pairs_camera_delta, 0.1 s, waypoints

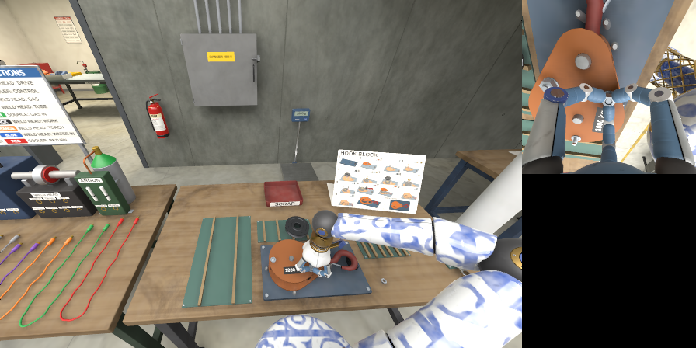R 179 336 676, 0 79 61, -23 59 -77, 12, tips 0 -14 132, 11 7 132, -14 7 133. Base. Camera 744, 0 -80 -60

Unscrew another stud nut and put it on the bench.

position x=+0 y=+0 z=+0 rotation rx=-0.3 ry=+7.5 rz=+5.6 grip=+1 thumb thumb_x=+0 thumb_y=-1 thumb_z=+0 index index_x=+1 index_y=+1 index_z=+0 middle middle_x=-1 middle_y=+0 middle_z=+0 | base forward=+0 left=+0 turn_left=+0.0
